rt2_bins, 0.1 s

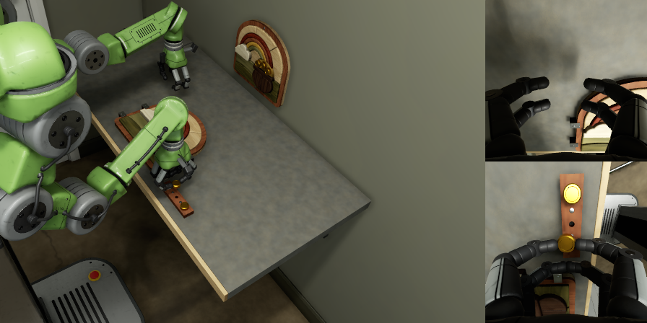R 378 -93 41, 0 0 -100, -100 -2 0, 20, tips 18 -17 130, 18 19 130, -18 6 130, -18 -6 130. L 602 291 55, 0 0 -100, -2 -100 0, 45, tips 18 30 131, 18 -30 130, -18 -31 130, -18 31 130. Base. Camera -15 -805 984, 47 51 -72, 80 -58 10

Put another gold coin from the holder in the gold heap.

0 137 144 129 128 128 128 244 128 128 128 128 128 128 128 128 128 128 128 128 128 128 128 128 128 128 164 128 128 128 128 128 128 128 128 128 128 128 128 128 128 128
